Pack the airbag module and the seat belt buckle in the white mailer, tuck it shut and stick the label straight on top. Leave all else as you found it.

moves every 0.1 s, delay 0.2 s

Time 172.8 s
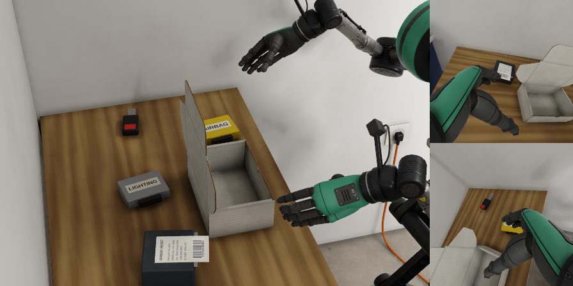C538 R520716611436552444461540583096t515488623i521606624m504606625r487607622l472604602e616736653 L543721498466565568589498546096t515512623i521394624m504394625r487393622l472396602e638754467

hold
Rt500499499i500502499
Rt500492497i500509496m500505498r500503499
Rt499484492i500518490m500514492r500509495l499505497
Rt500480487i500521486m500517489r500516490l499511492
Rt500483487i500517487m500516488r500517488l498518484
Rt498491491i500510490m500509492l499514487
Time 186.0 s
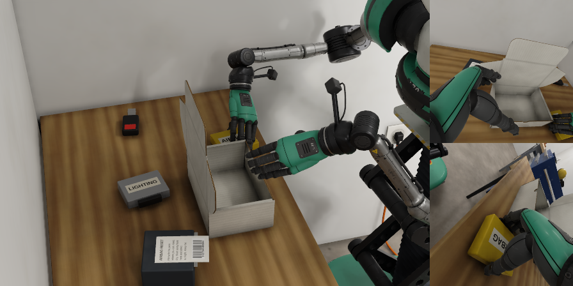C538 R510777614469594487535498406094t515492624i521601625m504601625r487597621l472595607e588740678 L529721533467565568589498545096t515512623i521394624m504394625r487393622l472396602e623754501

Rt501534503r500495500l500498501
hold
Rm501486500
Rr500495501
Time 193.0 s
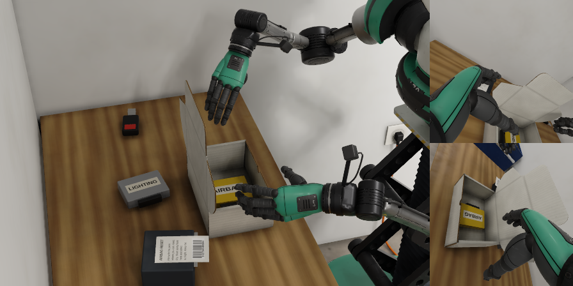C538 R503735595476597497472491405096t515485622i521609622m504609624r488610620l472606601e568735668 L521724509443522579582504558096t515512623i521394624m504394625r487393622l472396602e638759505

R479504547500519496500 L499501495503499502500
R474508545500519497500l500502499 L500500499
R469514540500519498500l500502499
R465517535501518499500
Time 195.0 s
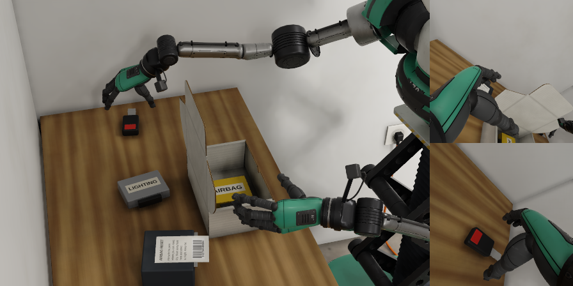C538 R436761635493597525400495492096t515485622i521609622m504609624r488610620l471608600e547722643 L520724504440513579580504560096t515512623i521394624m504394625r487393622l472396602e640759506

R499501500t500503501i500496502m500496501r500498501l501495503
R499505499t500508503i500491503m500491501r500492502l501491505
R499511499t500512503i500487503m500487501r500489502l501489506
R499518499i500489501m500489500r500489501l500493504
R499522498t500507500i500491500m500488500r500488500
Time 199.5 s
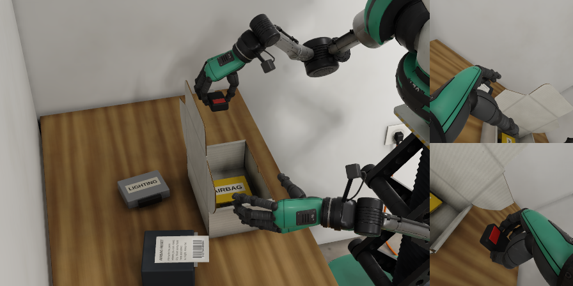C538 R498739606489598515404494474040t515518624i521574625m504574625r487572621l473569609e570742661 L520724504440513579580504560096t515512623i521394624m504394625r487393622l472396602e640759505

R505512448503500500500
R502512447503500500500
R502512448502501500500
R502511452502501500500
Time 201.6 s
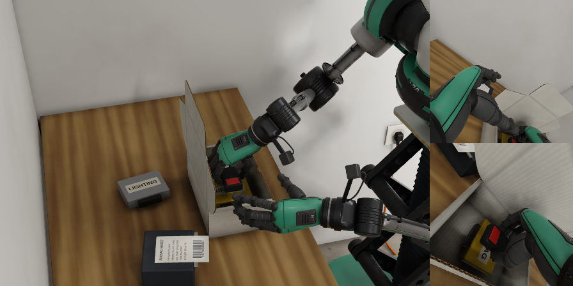C538 R504763558489596524403495475040t515519624i521574625m504574625r487572621l473569609e564746628 L520724504440513579580504560096t515512623i521394624m504394625r487393622l472396602e640759505

R500509500t500531491m500490497r501498500
hold
hold
hold
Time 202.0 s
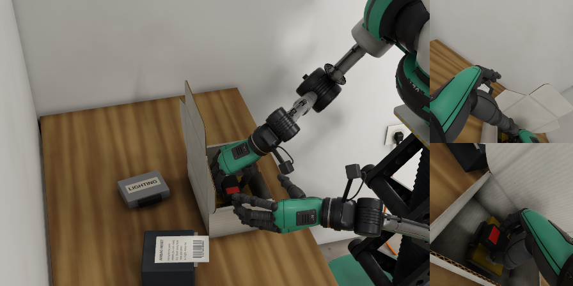C538 R504769558489596524403495475040t515518624i521574625m504574625r487572621l473569609e566747629 L520724504440513579580504560096t515512623i521394624m504394625r487393622l472396602e640759505

R500501500
Rt500524494i500486497m500492498r500498500
Rt500508499i500495499m500497499r500499500
Rt500499500i500501500m500501500r500501500l500501500
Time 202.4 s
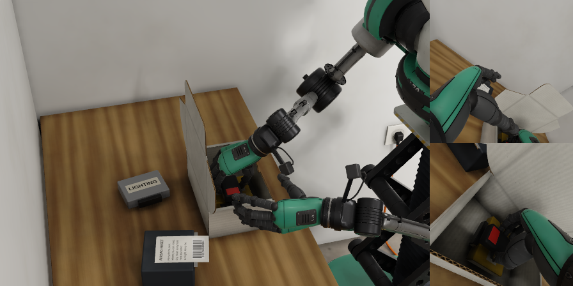C538 R504769558488596524403495475040t515518624i521573625m504574625r488572621l473569609e566747629 L520724504440513579580504560096t515512623i521394624m504394625r487393622l472396602e640759505

Rt500499500l500502500
Rt500499500i500502500m500502500r500503500l500503500
Rt500499500i500502500m500503500r500503500l500503500
Rt500495500i500506500m500506500r500507500l500507500
Rt500491500i500509500m500509500r500511500l500515500
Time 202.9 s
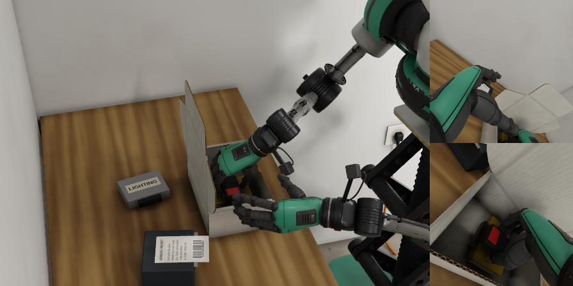C538 R504769558489596524403495475044t515516624i521575625m504575625r487574621l473571609e566747629 L520724504440513579580504560096t515512623i521394624m504394625r487393622l472396602e640759505

Rt500494500i500507500m500507500r500509500
Rr500505500
Rm500501500
hold
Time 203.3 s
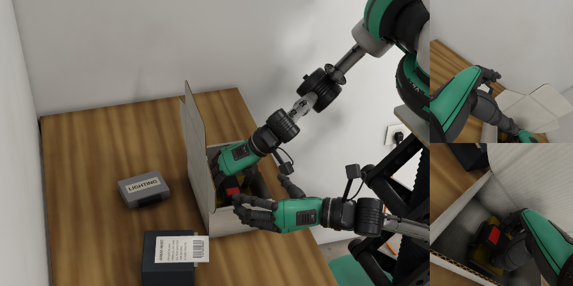C538 R504770558489596524403495475060t514509624i521583625m504584625r487584621l472585610e566747629 L520724504440513579580504560096t515512623i521394624m504394625r487393622l472396602e640759505

R500499500
R500493500 L500499501501499501500
R500486500t500501500 L500498502503499502500
R500475500 L501497504506498505500e507502505
R501465501499499500500 L501497505508496507500e512502503
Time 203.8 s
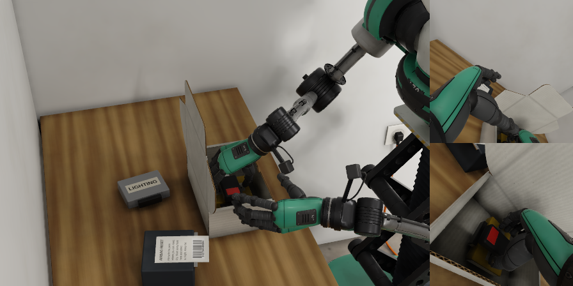C538 R504768558489596524403495475061t515508624i521584625m504585625r487585621l473587609e566747628 L519724505439511578579504561096t515512623i521394624m504394625r487393622l472396602e640759506

R507456503497497502500 L501498505509496508500e513501502
R513452507494494503500 L501497505509497508500e511501501
R516450510491492504500 L501498505507497505500e507501503
R518451511489491505500 L501499503505498503500
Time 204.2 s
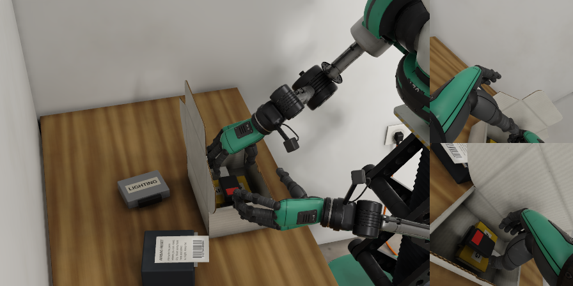C538 R506752558486597520404492472060t515509624i521584625m504585625r487585621l473587609e563744628 L520722506435496576576504565096t515512623i521394624m504394625r487393622l472396602e644760507

R515449510488490506500
R511449508488489506500e495495512 L500499501
R507452507488490506500
R505457506489491505500
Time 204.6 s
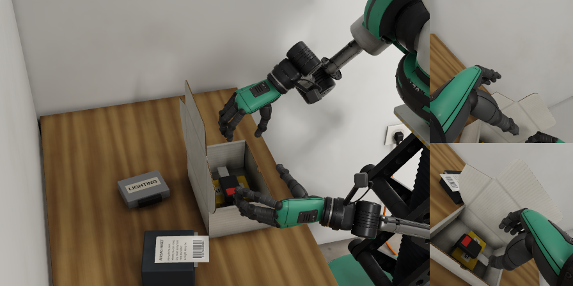C538 R513730562476597501410478461060t515509624i521584625m504585625r487585621l473587609e562744634 L520722507434488574574503567096t515512623i521394624m504394625r487393622l472396602e646761509

R503469504493493504500
R502480502496496502500
R501491501498499501500
hold
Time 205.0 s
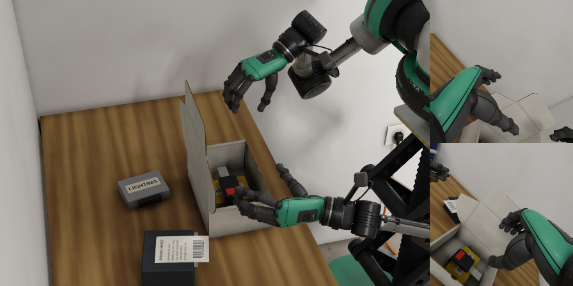C538 R515713564470594485418467454060t515509624i521584625m504585625r487585621l473587609e560742636 L520721508434488574574503567096t515512623i521394624m504394625r487393622l472396602e646761509

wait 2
Lt504498501i501497499m500499500
Lt525483503i503487494m500491499r499497499
Lt551449493i508472483m501473492r497485494l496496497
Lt553419473i511467475m501461483r494472486l489489491
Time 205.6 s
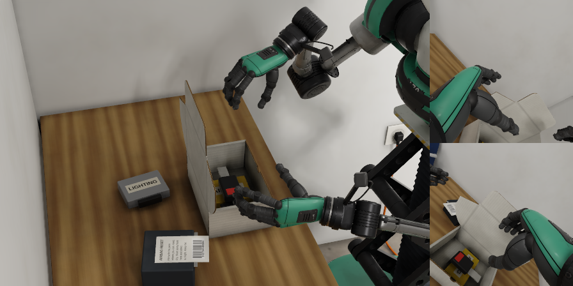C538 R515712564470594484418466454060t515509624i521584625m504585625r487585621l473587609e559741636 L520721508434488574574503567096t516512623i521394624m504394625r487393622l472396602e646761509

Lt531420463i510471474m502466481r492470481l486483484
R500499500 Lt504444469m501478482r493478483l485484483
Lm501488488r495485484l488490487
Lt494490495m500492492
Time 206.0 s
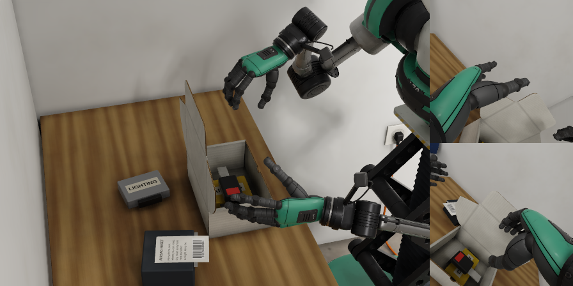C538 R515712564470594484418466454060t515509624i521584625m504585625r487585621l473587609e559741636 L520721508434488574574503567066t576440603i532362603m505356611r482367609l463388597e646761509

Lt498496498
Rt504502500i501504500m500501500 Ll498497495
Rt523514500i503520497m500512502r500505501l500501500
Rt547537490i507540488m501534500r497523499l496509497 Ll499496495
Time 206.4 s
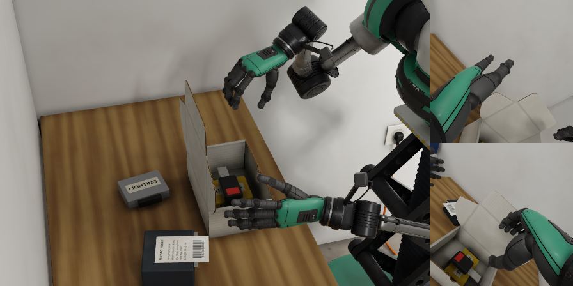C538 R515712564470594484418466454060t515509624i521584625m504585625r487585621l473587609e559741636 L520721507434488574574503567049t569413588i534354593m506343598r477353594l452380587e646761509

Rt550562472i511552473m501556486r494544489l488522489
Rt532563464i510541473m502557473r492548480l482529481
Rt508547470m501539473r493536478l483526478
Rt499524483i503509490m501518482r495519484
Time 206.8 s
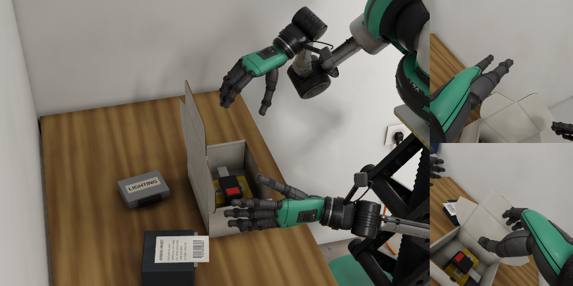C538 R515712564470594484418466454064t559541617i527622615m504618625r485608620l468596606e559741636 L520721508434488574574503567048t569412587i534354593m506344599r477352593l451377584e646761509

Rt498507496r497511488l495508489
Rt498502499l498504495
Rt499501500 Li500501501m500501500r500502503l500501501
R495500500 L496500501i499506507m500506507r501508509l501505506
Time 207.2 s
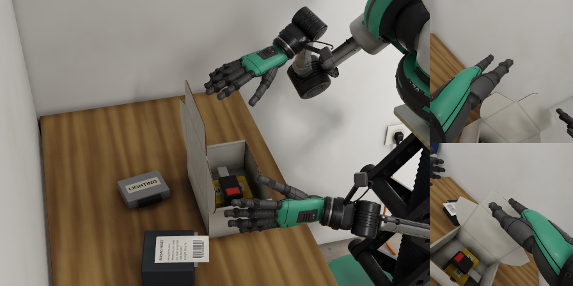C538 R515712564470594484418466454048t570587587i534645595m505655600r477645597l452622585e559741636 L520721508434488574574503567048t569412587i534354593m506344599r477352593l451376582e646761509

R489500499 L491500503i499511511m500511511r502512513l502509510e494498494
R479500496 L482499506i499508508r502512512l502510510e487496489
R470500492 L472500508i499506505m500507505r502516512l502510509
R473505493 L463500511i499505503m500505503r501506505l503512509e468496498
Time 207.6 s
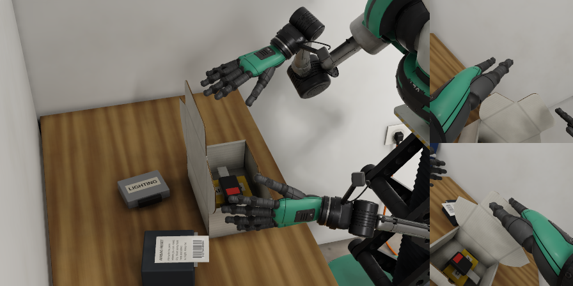C538 R513712563470594484418466454047t569587587i534645594m506654601r477648593l451624582e559741636 L518721508434488574574504567040t569412587i533362603m506352608r478359602l452381588e644760508

R484512496 L458500514i499505503m500505503r501508506l502505504e465492494
R498514500499500502500 L460500514i499506503m500506503r501506504l502506504e467489491
R508511502498500503500 L466499512i502490491m500489490r500501501l500500499e471489493
R513509503497500504500 L476499508i501491493m500491492r500502501l500501501e478492496
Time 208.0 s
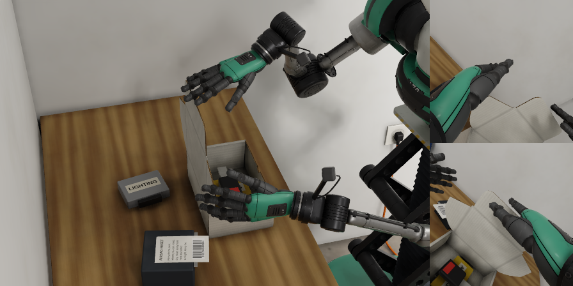C538 R502715561470594484418466454047t569588587i534645594m506654601r477648593l451624582e558740635 L503721513434488574574503567028t569412587i531373613m506364619r480371612l455394599e632758505

R514508503497500505500i500501499m500504495 L485500505t499500500i501495495m500495495r500506503l501504502e486494498
R514510503497500505500i500501499m500504495 L492500502i500503501m500504502r501511506l502507504e493497499
R514511503497500505500 Lt499499500i500504502m500504501r501510505e497499500
R514513503497500505500m500500499 Lt498498499i500501499m500501499r501510504l502506503
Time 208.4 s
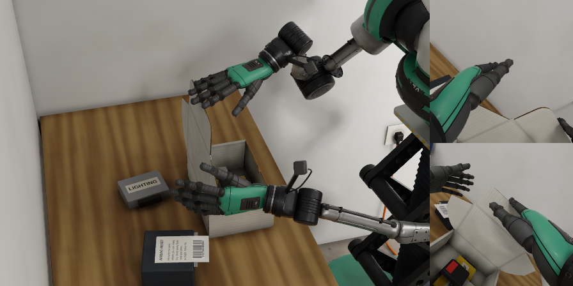C538 R506719562464591480420459456048t569588587i534646593m506656599r477648593l451624582e564744640 L492721517434488574574503567031t569412587i532370610m506362617r480376615l456395600e622754502

R514516503497500506500m500499502r500498502 Li500498498r501509503l502506502
R512520502497500506500m500498503r501497504 L500500501t499500500i500497496m500507503r501508503
R511524502497500505500i500499500m500497504r501496506 Lt502502501i500498497m500503502r499488495l498493496
R508527502497500504500m500495507r501495508 Li500500499l497491496
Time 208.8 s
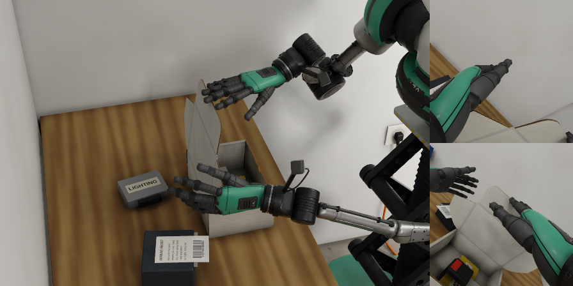C538 R512724563456586476425449458050t569588587i534647593m506659594r477651589l451624582e573749647 L491721517434488574574503567023t566410586i531377615m506366619r481390621l458404604e622753502

R505530501497500502500m500494509r500492511 Li500503501
R502533500499500500500m500492511r500490514
R500535500500500498500i500500499m500491513r500489516
R497531500m500492511r500490513 L497501499500500500500
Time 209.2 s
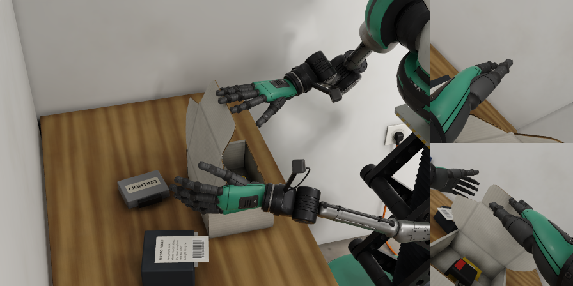C538 R516730563445578470433437461051t569588587i534646593m506662590r477654584l451624582e585753656 L491721517434488574574503567024t568412587i531376613m506370621r480379617l456397600e622753502

R497527501r500492509
R497525502m499497503
R496524502m499499501r499497504e506499505
R494521501m499501498r499498502e503499503
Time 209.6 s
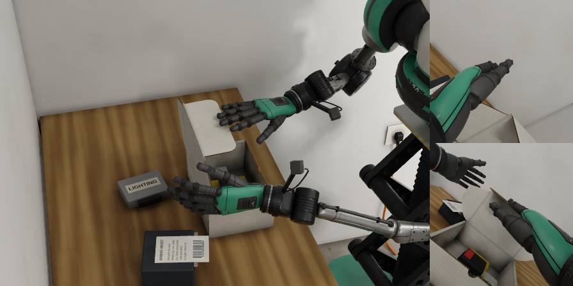C538 R516742563445578469433437461046t569588587i534644596m506654602r478645597l451624582e593754659 L491721517434488574574503567023t569412587i531378614m506369621r480378616l456397600e621753502

R493518500r499500500e501500500
R494511500m499503496r498500499
Rm499503495r498500500
Rm498504494r498500499
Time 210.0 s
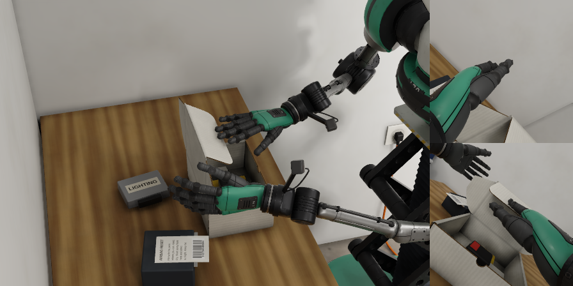C538 R515751564445578470433437461045t569588587i534644596m506652604r478643600l451624582e595754661 L491721517434488574574504567023t569412587i531378614m506369621r480378616l456397600e621753502

Rm498504493r498501497
Ri500501499m499503495r498502497l500499502
R501496501i499496504m500497503r500497503l501494507 L500500500
R504490501i499491509m501491509r500492507l502491510
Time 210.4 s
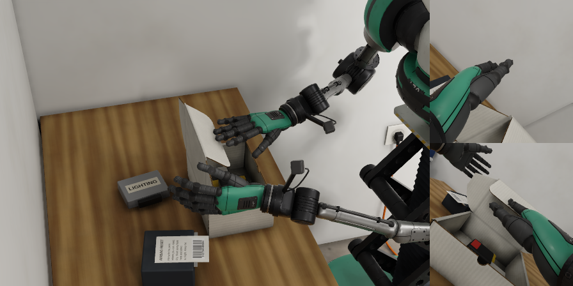C538 R514752564446578470432438461046t569588587i534644596m505654602r478643599l451624582e595754661 L491721517434488574574503567023t569412587i531378614m506369621r480378616l456397600e621753502

R505481500i499491509m501492508l502491509
R505474499i498488511m501494505r500494505l503489509
R502469498i498485510m500495504r500495503l503488509
R499467497500500498500i500501499m500509491r499508492l500501499
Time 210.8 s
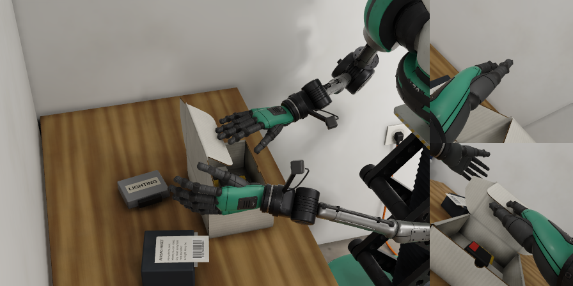C538 R516747564446578470432438461038t569588587i533636604m505645612r479636607l453616591e594754661 L491721517434488574574503567023t569412587i531378614m506369621r480378616l456397600e621753502

R495465500498500497500t499500499i501504497m500508492r500508492l499504497
R491463503496499495500t499501499i500500501m500503497r500503496l501500500
R482466508492498492500i498486509m500496503r500497502l503490506
R472470513488497490500t495503499m500497502
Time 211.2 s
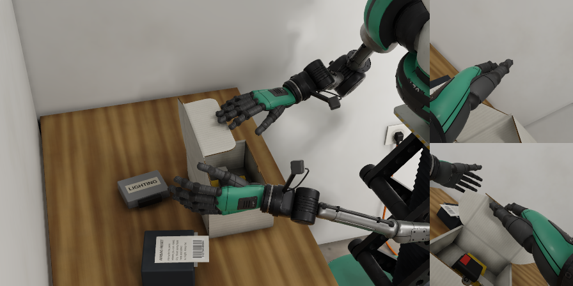C538 R515733563447579469430439462036t569588587i532631608m505646611r478636607l454611595e586753656 L491721517434488574574503567023t569412587i531378614m506369621r480378616l456397600e622753502

R466475518485497489500l501493504e482487508
R465478519484497489500t496503499i499494502m500502497r500502497l502493504e486488508
R467482521484498489500t496503498i499494502m500502497r500502497l502493504
R470486522484499490500i499493502m500502497l502494503
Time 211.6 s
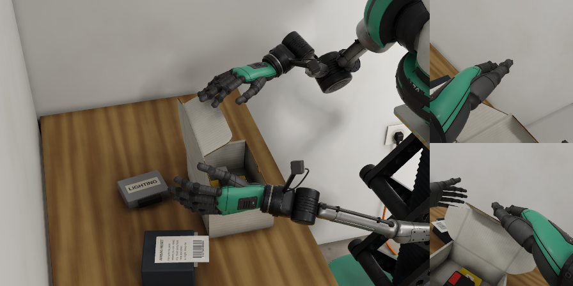C538 R505720568460580454423444469023t565590586i531618617m505638617r479630612l457602601e577749656 L491721517434488574574503567023t569412587i531378614m506369621r480378616l456397600e622753502

R473491524484499491500i499492503m500502497r500502497l501495502
R475494525483500491500t498501499i499492503m500502497l501495501
R478497523483501491500i499491503r500503497l501495501
R481500521483502492500t499500500i499492502m500503497r500503497l501495501
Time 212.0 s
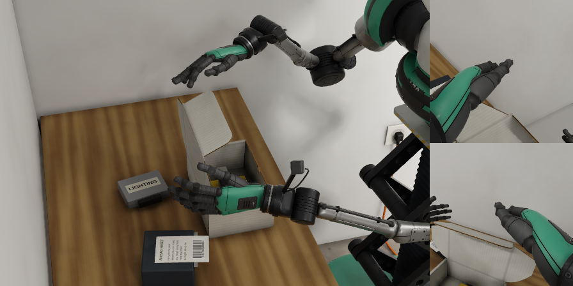C538 R492713577473571435416450479015t561593584i529610619m505637618r479629613l459594605e574746658 L491721517434488574574503567023t569412587i531378614m506369621r480378616l456397600e622753502

R483502518483502492500i499493501l501495501
R485504514483502492500i499494501m500504496r499504496l501495501
R487506510483503493500i499495501m500505495r499505495l501496501
R489507507483503493500t509494503i503520494m500495502r500495502l496515495
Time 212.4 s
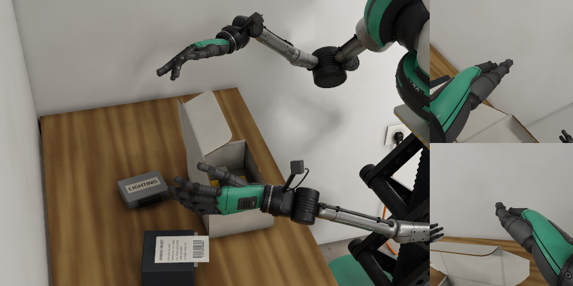C538 R484712586480555418410457493009t559594583i528600622m505636619r480628614l460588606e576748658 L491721517434488574574503567023t569412587i531378614m506369621r480378616l456397600e622753502

R490508504483503492500i503523492m500495502r501495502l496515495
R491509502483503492500i503521492m500496501r501496501l496515494
R492510501483503493500t503498501i501509496m500500499r500499499l498507497
R493510500483503493500m500501498r500500498
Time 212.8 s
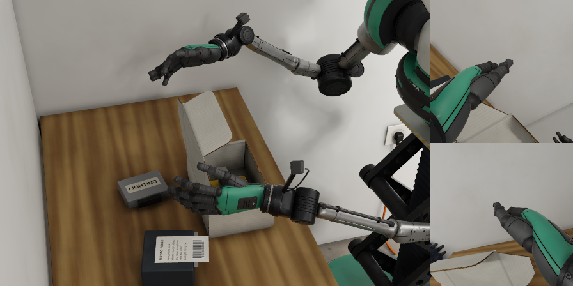C538 R479714589482534408406468507016t566590586i530613619m505630623r480622618l458597603e580752653 L491721517434488574574503567023t569412587i531378614m506369621r480378616l456397600e622753502

R493510500483503493500
R493510500483503493500m500500499r500501499
R493510500484503493500
R493508500485502494500
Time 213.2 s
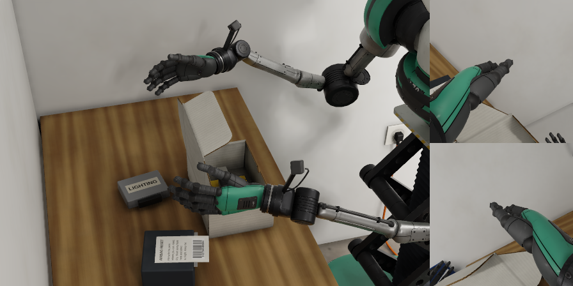C538 R475717589481511402403481517023t569588587i531622615m505630622r480622616l456604600e584755646 L491721517434488574574503567023t569412587i531378614m506369621r480378616l456397600e622753502

R495506500489502495500e503502496
R497504500493502497500e502500504
R499502500496501499500
hold
